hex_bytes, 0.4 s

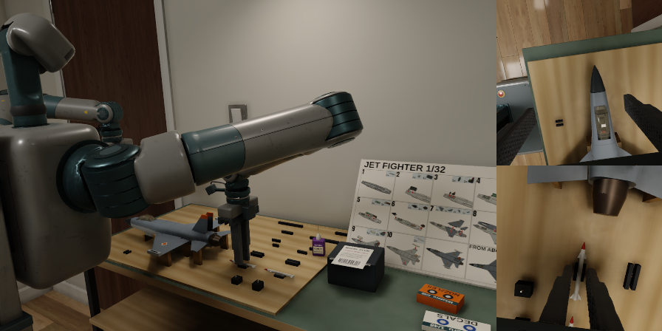R -47 479 1040, 0 100 0, 57 0 82, 21. L -458 325 1297, 0 100 0, 57 0 82, 128. Base. Camera 1315, -1 20 98, 100 6 0

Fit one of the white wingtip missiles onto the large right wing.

7F6803833800800800D65800800800800800800000800800800
